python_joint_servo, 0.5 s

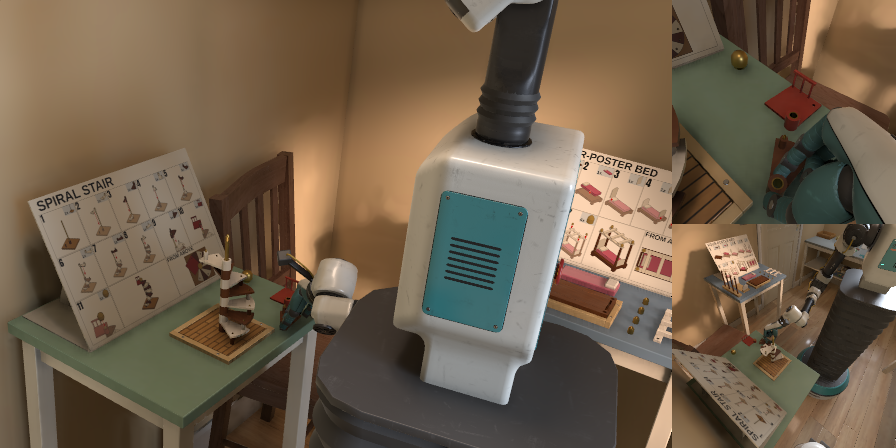R joints -15 18 97 -22 -56 104, 381 -413 20, 43 9 -90, 21 -98 0, 5, tips 15 31 124, 16 59 126, 7 43 69, -9 40 61, -21 40 55. Torso joints 422. Base. Camera -84 852 872, 26 -87 -42, -94 -33 10
arm.servo_j([-0.258, 0.315, 1.690, -0.391, -0.984, 1.820])
arm.gripper.move(0.005)
arm.move_thumb(0.015, 0.031, 0.124)
arm.move_index(0.016, 0.059, 0.126)
arm.move_middle(0.007, 0.043, 0.069)
arm.move_ring(-0.009, 0.040, 0.061)
arm.move_little(-0.021, 0.040, 0.055)
torso.move(0.422)
base.move(0.000, 0.000, 0.000)

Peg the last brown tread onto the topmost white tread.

arm.servo_j([-0.285, 0.416, 1.899, -0.255, -1.129, 1.735])
arm.gripper.move(0.000)
arm.move_thumb(0.016, 0.038, 0.123)
arm.move_index(0.017, 0.052, 0.124)
arm.move_middle(0.007, 0.044, 0.067)
arm.move_ring(-0.010, 0.041, 0.060)
